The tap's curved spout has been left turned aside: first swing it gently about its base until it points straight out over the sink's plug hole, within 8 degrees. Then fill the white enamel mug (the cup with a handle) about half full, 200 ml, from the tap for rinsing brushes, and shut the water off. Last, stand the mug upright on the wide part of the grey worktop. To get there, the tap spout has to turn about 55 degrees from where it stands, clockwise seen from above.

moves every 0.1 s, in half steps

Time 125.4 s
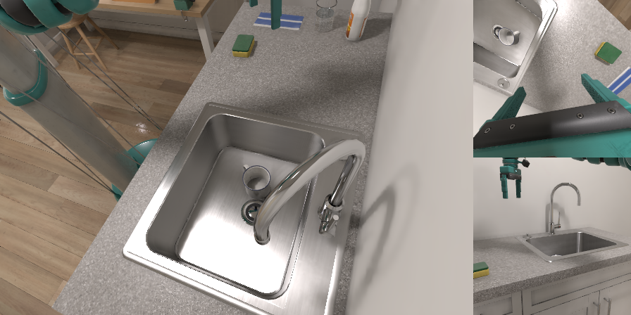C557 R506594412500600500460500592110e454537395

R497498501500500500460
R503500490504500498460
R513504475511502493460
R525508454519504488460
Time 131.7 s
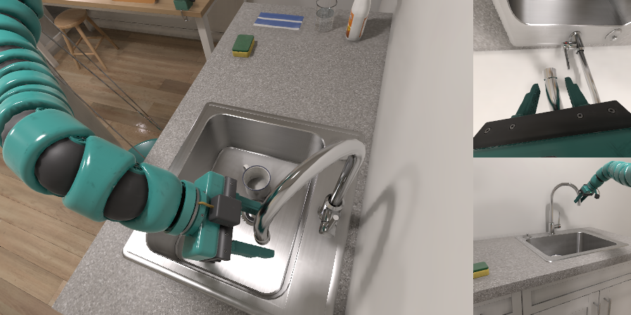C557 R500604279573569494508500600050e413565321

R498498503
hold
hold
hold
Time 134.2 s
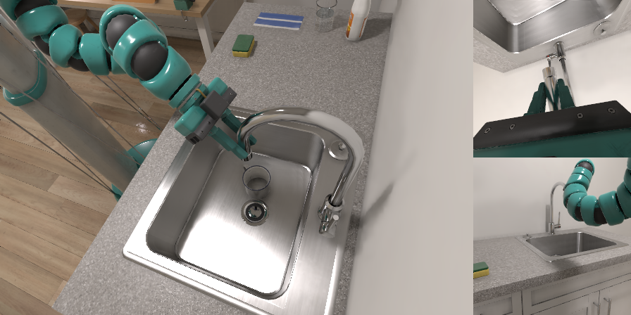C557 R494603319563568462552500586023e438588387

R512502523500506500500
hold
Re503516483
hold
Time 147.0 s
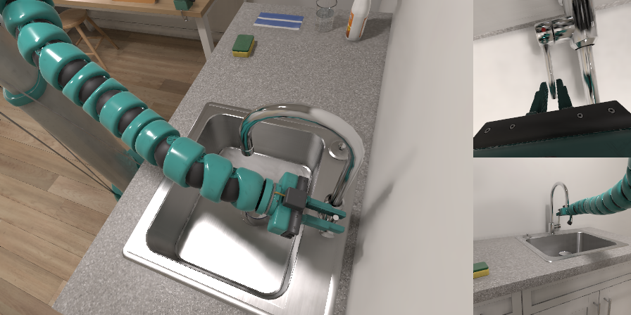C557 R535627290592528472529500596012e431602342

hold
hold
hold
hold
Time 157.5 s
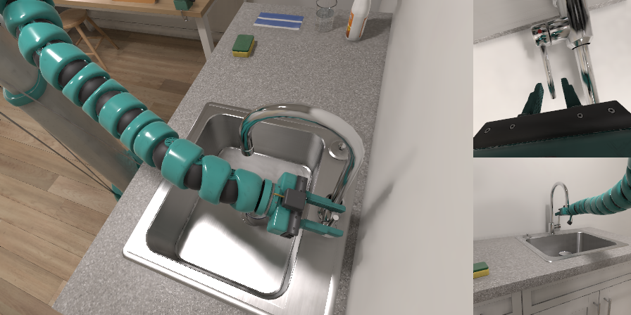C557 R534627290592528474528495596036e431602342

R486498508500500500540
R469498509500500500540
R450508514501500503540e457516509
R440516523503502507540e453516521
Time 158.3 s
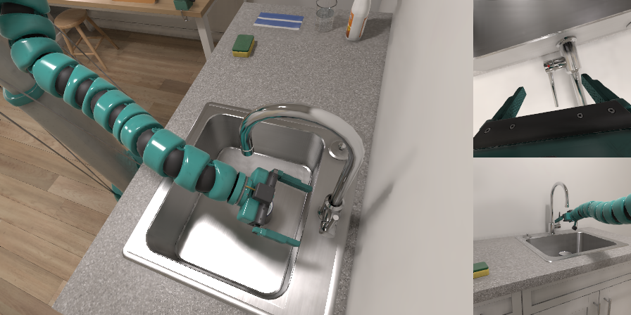C557 R518640299586542472534494594110e420610354

R457586549512514530500
R452584550514514531500
R448582548513516533500
R448576553511518532500
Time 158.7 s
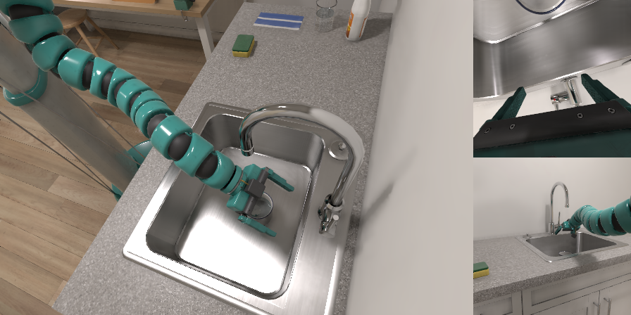C557 R507658308571562468545493589110e425618371

R449570555509518531500
R447566557509518531500
R451560552509516528500
R459542538507512523500
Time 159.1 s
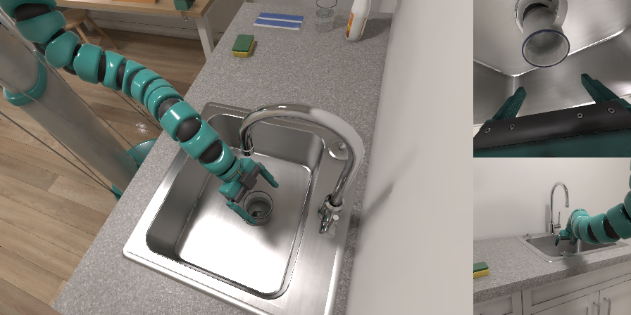C557 R497672319553578466557498582110e428623386

R472526528504508516500
R486512515
hold
hold
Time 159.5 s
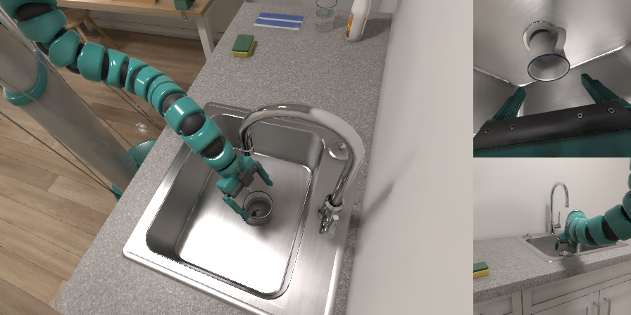C557 R493676323546582466560500580110e429624389

hold
hold
hold
R498498499
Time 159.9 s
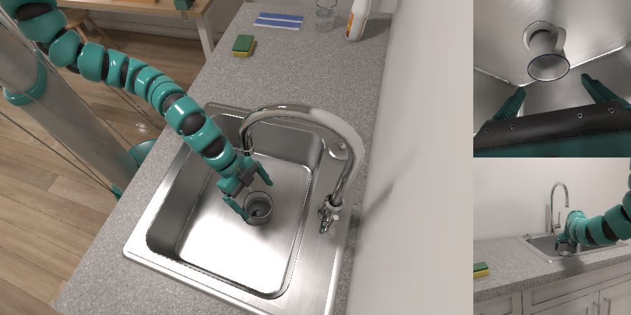C557 R493676323546582466560500580110e429624389

hold
R498498499
hold
hold
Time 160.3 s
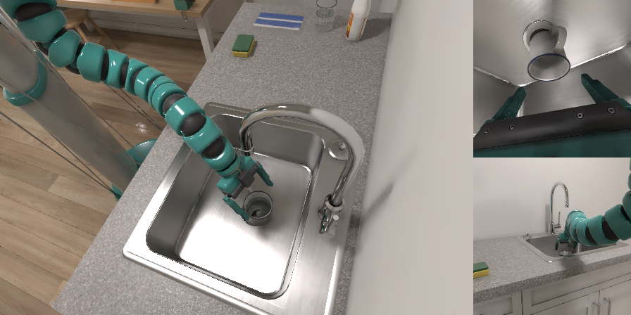C557 R494676323546582466560500580110e429624389

R497514498
R497530493501500498500
R501540491
R507544492
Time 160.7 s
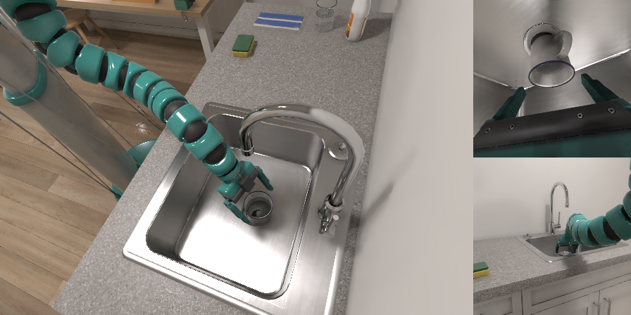C557 R494682322546582466560500580110e428626386

R509546493
R508546495
R506536494
R503528499
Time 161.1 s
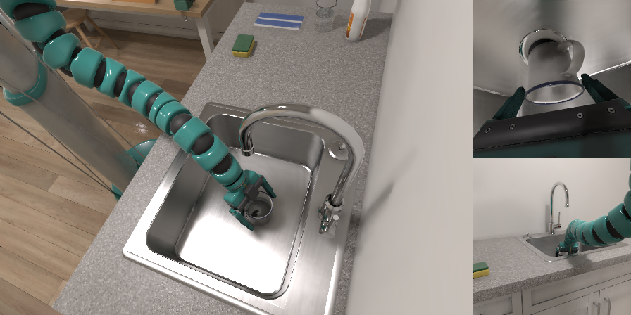C557 R496692320546582466560500580110e426630380

R501512498
Re496492486
hold
hold
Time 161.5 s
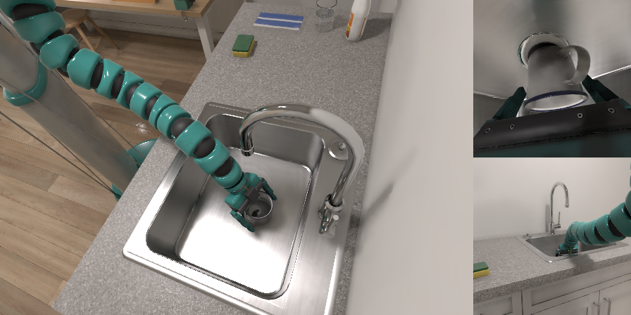C557 R496694320546582466560500580110e426630379

R497496501
R497498501500500500460
R499496502500500500460
R499496502500500500460
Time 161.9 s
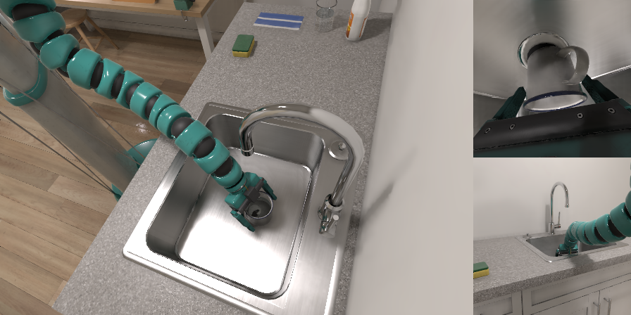C557 R496694320546582466560500580099e426630379

R497496501500500500460
R498498499500500500490
R498498499500500500490
R497496501500500500490
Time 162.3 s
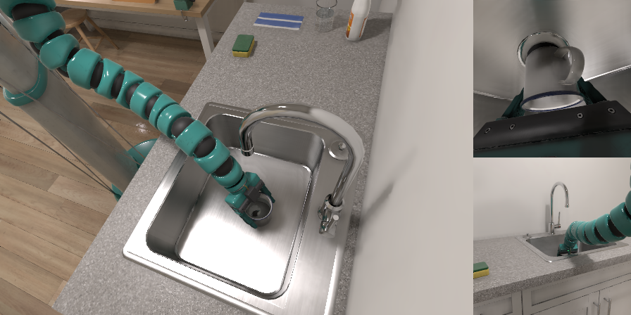C557 R496694320546582466560500580086e426629379

R497484501
R497470501
R499466502
R498472503
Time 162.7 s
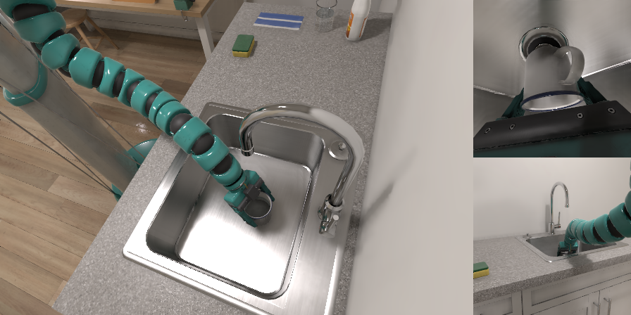C557 R496690320546582466560500580086e427628380

R497480501
hold
hold
R498496503
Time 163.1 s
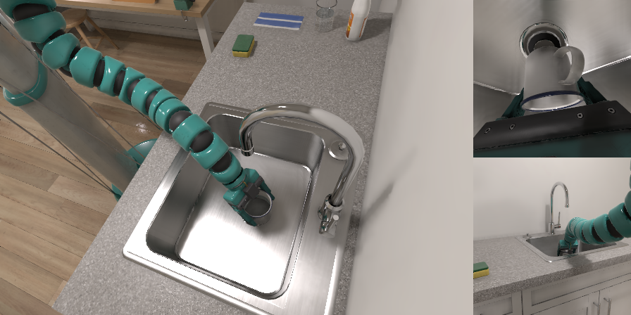C557 R496688319546582466560500580086e427627381

hold
hold
R499496502
hold
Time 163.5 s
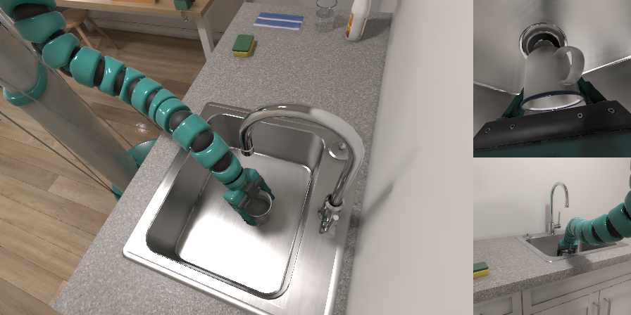C557 R496688320546582466560500580086e427627381

hold
hold
R504478516501498498500
R516460533501496498500
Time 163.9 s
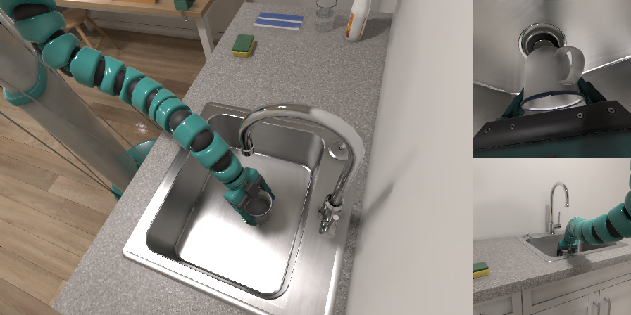C557 R497687321546582466559500580086e428627382

R526444550500492500500
R533430559499490502500
R534422564500490500500
R534420569500490500500
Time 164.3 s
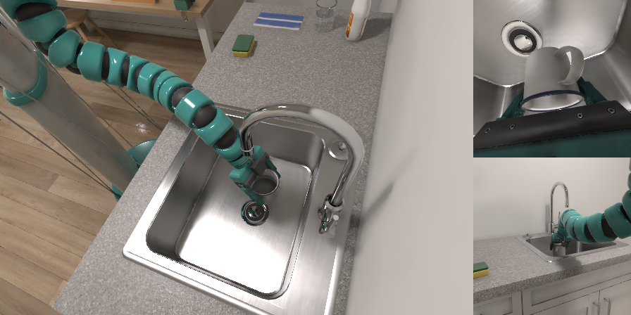C557 R503674333548582470554499584086e433621392

R529420568498490499500
R531420574498488499500
R526420574500488500500
R524422577500488500500
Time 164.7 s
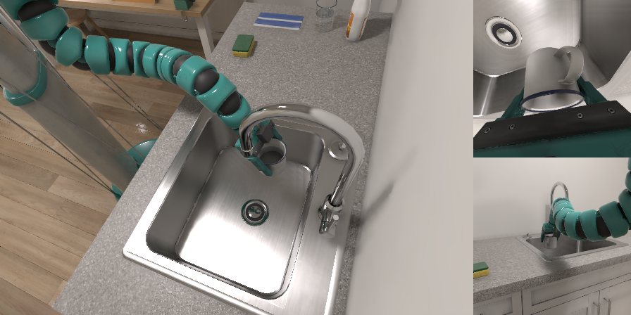C557 R509658348550582474547499588086e437612404

R523422579498488499500
R522430585500486500500
R520436591500486500500
R517446596500486500500
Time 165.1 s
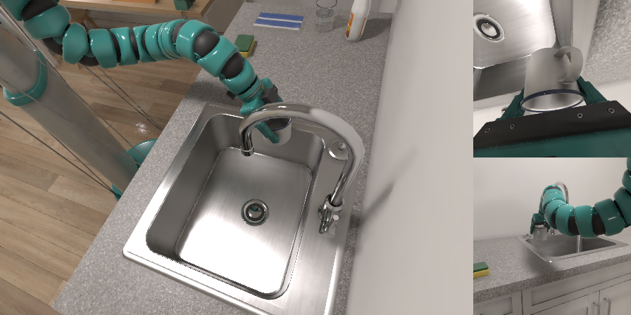C557 R514644365553582479538499592086e440603417

R516460602500486500500
R514468606498486499500
R510476608498486499500
R507484609500486500500
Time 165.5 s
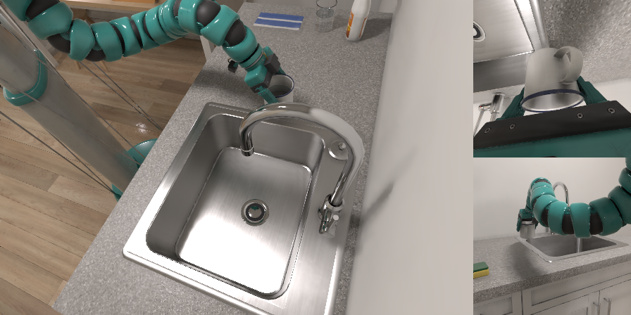C557 R517637387555582484529500596086e440599432

R506492611500486500500
R505498610500484500500
R502506610500484500500
R500514607501486498500
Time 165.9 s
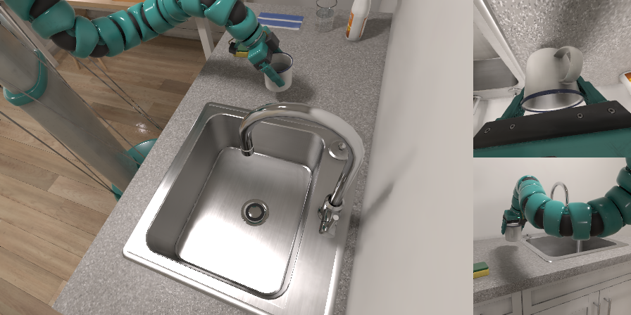C557 R518638410556582490518500598086e436598445

R497528598501488498500
R495540583500488500500
R495544551
R497540517
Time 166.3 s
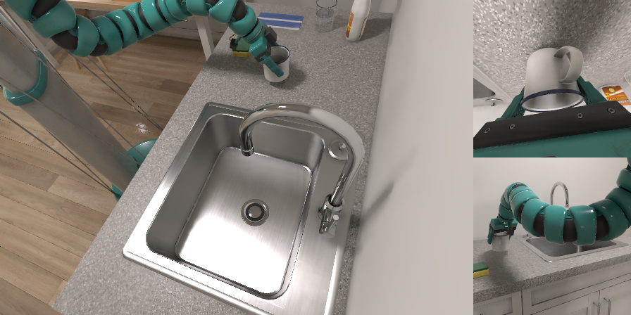C557 R518646427557582494510500599086e431603453

R497532501503500499500
R494522499
R496510500
Re509542489
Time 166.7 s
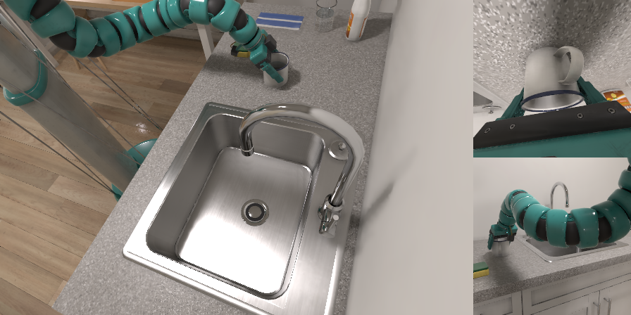C557 R518652427557582495510499599086e431607452

R497500501
hold
R498498499
R497496501
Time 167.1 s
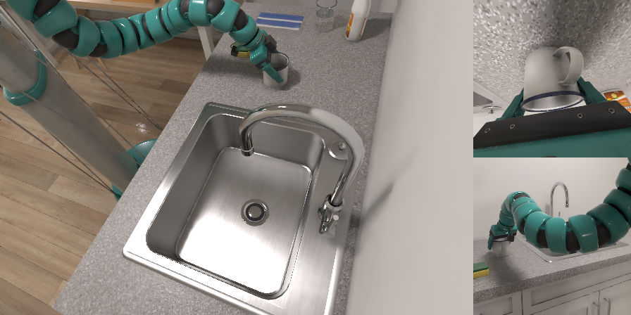C557 R518652427557582495510499599086e431612451

hold
R496496502
hold
R497498501500500500524
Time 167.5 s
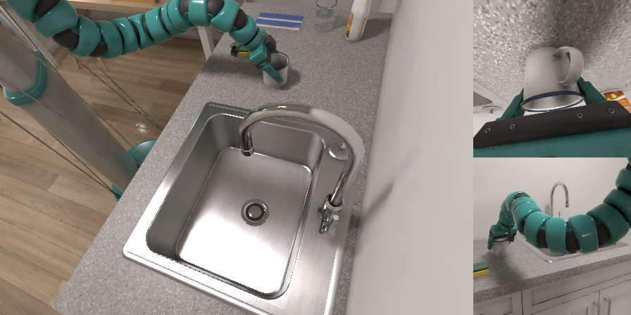C557 R518652428557582495510499599086e431612451

hold
hold
hold
hold
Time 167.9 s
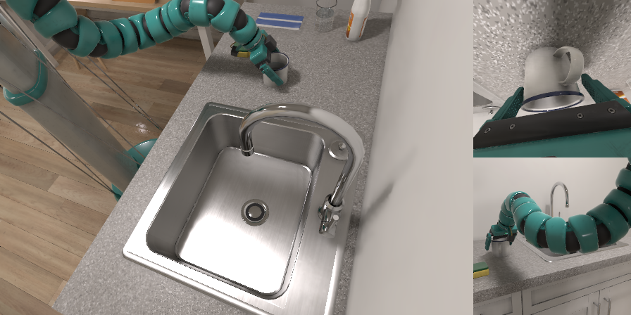C557 R518652427557582495510499599110e431612451

hold
R497496501
R490484501
R483466501e496492507
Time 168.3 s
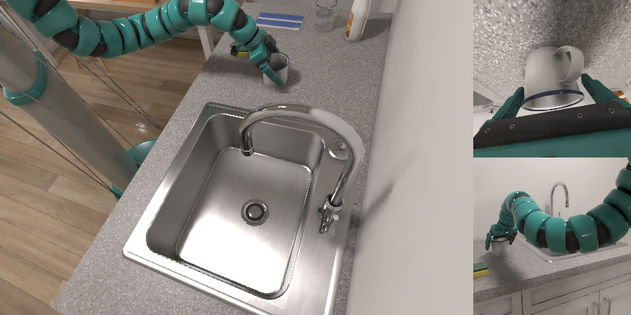C557 R518651427557582495510499599110e431611452

R475444504
R468424502498500499500
R456416507498500496500
R448416506498500492500
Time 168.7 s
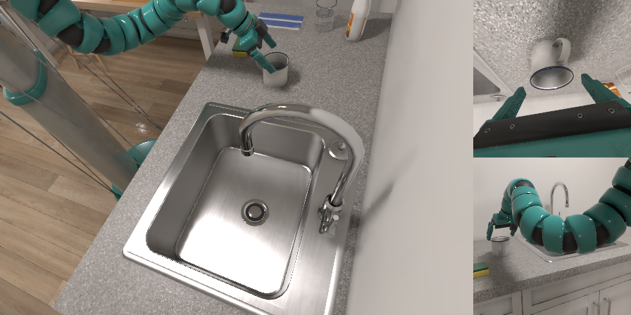C557 R511637428558581495510499600110e429605457

R443426506497500489500e463466543
R444434504496500486500e459460545
R453450505497498489500e462470536
R465466505498500492500e472476528
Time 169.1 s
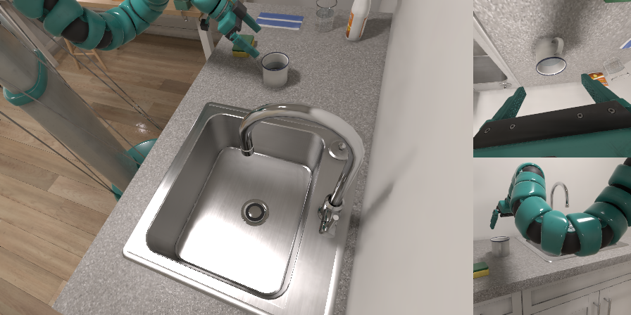C557 R500623429566575495508500600110e420598465

R480482502e485484517
R492492502498500499500e496492507
hold
hold
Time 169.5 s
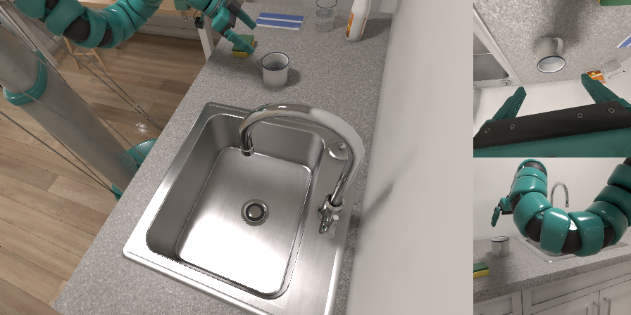C557 R498621429567574494508500600110e418596468

hold
hold
hold
hold
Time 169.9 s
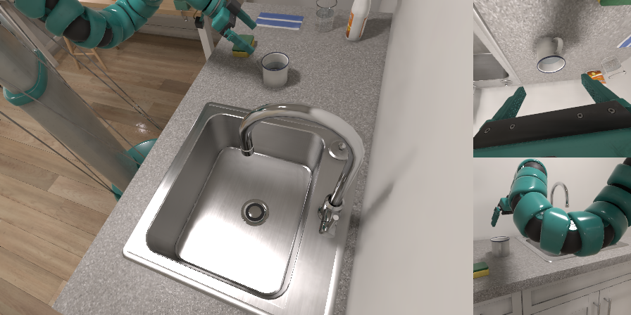C557 R498621429567574494509500600110e418596468

hold
hold
hold
hold
